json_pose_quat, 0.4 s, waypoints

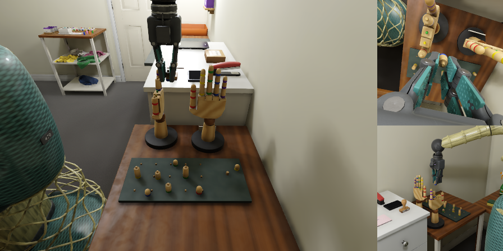R 622 25 296, 1 0 -100, 100 -4 1, 15. Base. Camera 674 -525 506, 2 81 -58, 100 -1 2
{"arm": {"position": [0.622, 0.025, 0.296], "rotation": [0.004, 0.719, 0.695, 0.002], "gripper": 0.015}, "base": [0.000, 0.000, 0.000]}

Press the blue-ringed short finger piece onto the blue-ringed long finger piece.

{"arm": {"position": [0.585, 0.068, 0.297], "rotation": [0.002, 0.720, 0.694, 0.002], "gripper": 0.000}}
